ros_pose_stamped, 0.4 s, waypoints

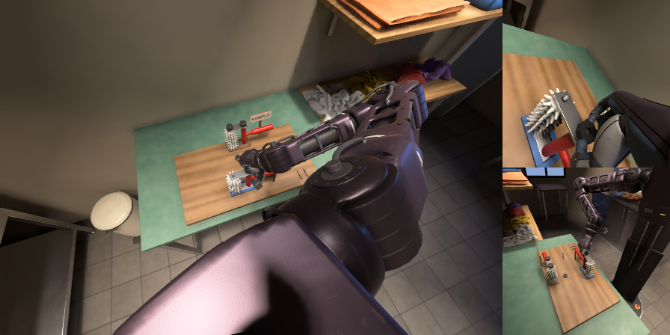R 331 -221 147, 0 0 -100, 99 16 0, 13, tips 14 22 90, 14 56 91, 6 38 53, -8 36 47, -18 35 43. Base. Head -39 62. Camera 100 -44 710, 37 -30 -88, -64 -77 0
pose: {position: {x: 0.3309, y: -0.2209, z: 0.1475}, orientation: {x: 0.647, y: 0.762, z: -0.001, w: 0.002}}
gripper: {position: 0.0127}
thumb: {thumb_x: 0.0141, thumb_y: 0.0218, thumb_z: 0.0904}
index: {index_x: 0.0143, index_y: 0.0565, index_z: 0.0915}
middle: {middle_x: 0.0055, middle_y: 0.0377, middle_z: 0.0528}
ring: {ring_x: -0.0082, ring_y: 0.0356, ring_z: 0.0472}
little: {little_x: -0.0184, little_y: 0.0348, little_z: 0.0432}
base: {forward: 0.0000, left: 0.0000, turn_left: 0.000}
head: {pan: -0.688, tilt: 1.075}

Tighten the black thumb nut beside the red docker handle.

pose: {position: {x: 0.3308, y: -0.2209, z: 0.1473}, orientation: {x: 0.647, y: 0.762, z: 0.000, w: 0.002}}
gripper: {position: 0.0215}
thumb: {thumb_x: 0.0131, thumb_y: 0.0155, thumb_z: 0.0915}
index: {index_x: 0.0132, index_y: 0.0614, index_z: 0.0916}
middle: {middle_x: 0.0055, middle_y: 0.0372, middle_z: 0.0535}
ring: {ring_x: -0.0082, ring_y: 0.0341, ring_z: 0.0474}
little: {little_x: -0.0182, little_y: 0.0333, little_z: 0.0432}
base: {forward: 0.0000, left: 0.0001, turn_left: 0.000}
